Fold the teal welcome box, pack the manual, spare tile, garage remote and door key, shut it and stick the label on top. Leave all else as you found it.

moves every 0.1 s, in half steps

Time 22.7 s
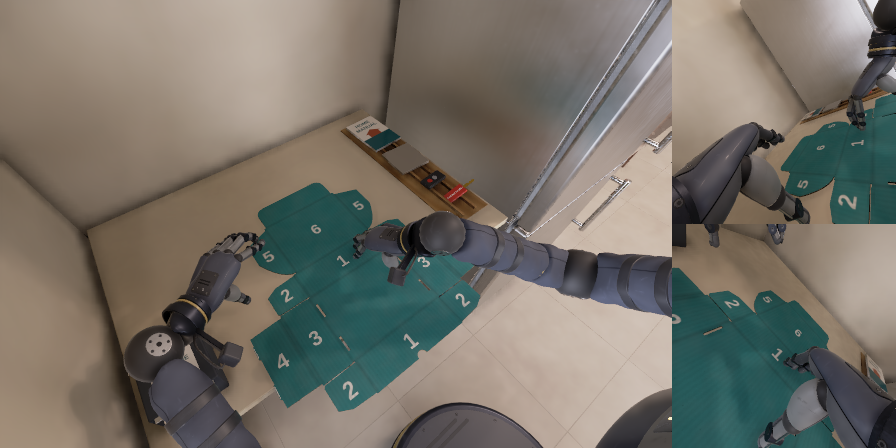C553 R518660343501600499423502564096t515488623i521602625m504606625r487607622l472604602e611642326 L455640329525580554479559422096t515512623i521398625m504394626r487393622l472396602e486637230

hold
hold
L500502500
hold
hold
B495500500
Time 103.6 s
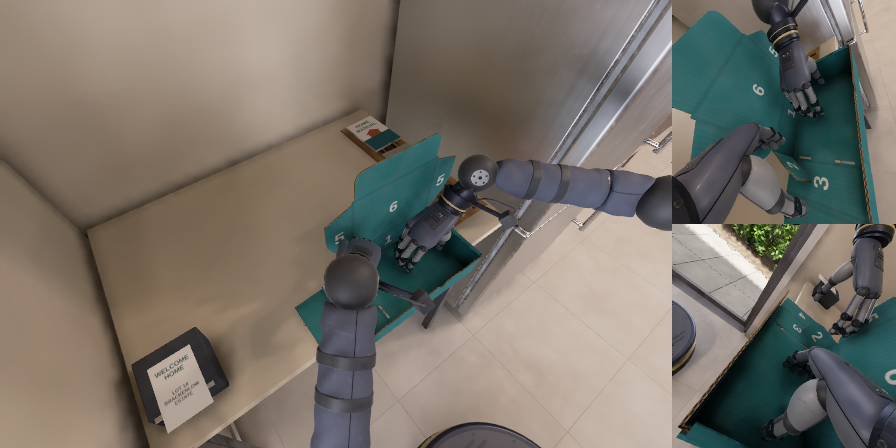C553 R546663350501600503417503445086t515496625i521598625m504597625r487597622l473595607e638608341 L507645326488599507472503404086t515504624i521402626m504403626r487393621l473399604e498633230

R502528501 L492502491510464495500
R501526498 L492502491509464497500
R503532499 L490502491511464497500
R503540499 L490504492511466497500
R503540499m499502502 L489506494509466497500
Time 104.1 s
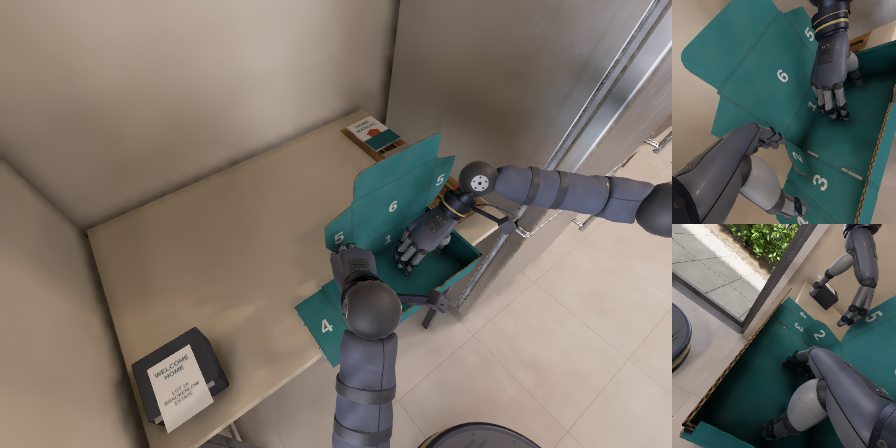C553 R546666350498600503416499445085t515496625i521597626m505596624r487597622l473595607e639611340 L505645323489598513506514401086t515504624i521402626m504403626r487393621l472399604e502639224

Rt500501500 L487508496509464497500
R504540501m499504502 L487508496509464497500
Rt500502500 L489506496509466497500
L489506496510466495500
Rt500502500i500502500m499505502 L486508498508464494500r500502500
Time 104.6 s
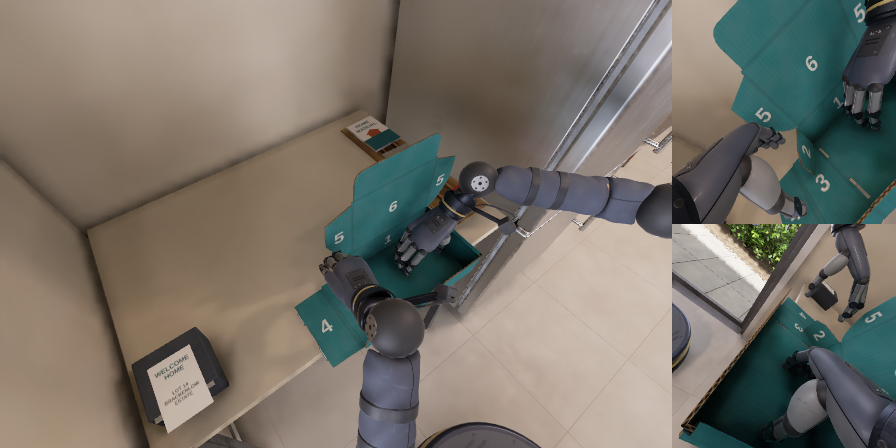C553 R546666350497600503417499445085t515495624i521596626m504595625r487597622l473595607e639611340 L503645321487597519535522409086t515503624i521402626m504403626r487393621l472399604e510645222

Rt500503500m499506502 L486512498508466496500r500504500
Ri500503500 L485524501507472498500r500505500
Rt500503500i500503499m498507502 L477560505504482499500r500506500
Rt500503500 L473584510r500505500l500498499
L480564510l499500500
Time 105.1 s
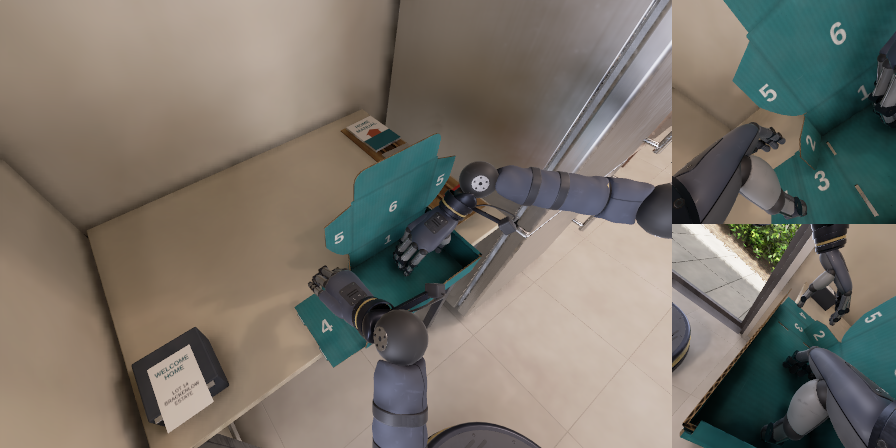C553 R546666350497600503417499445087t515495624i521598625m505596625r487597622l473595607e639611340 L499654320485596522556526422086t515503624i521402626m504403626r487400621l472398604e516650218

Rt500504501i500499500m498508502 L491526508l500502501
L496506505l500504502
hold
Rt500505501m497509502
hold
Rm497510502 L493504508499502497500
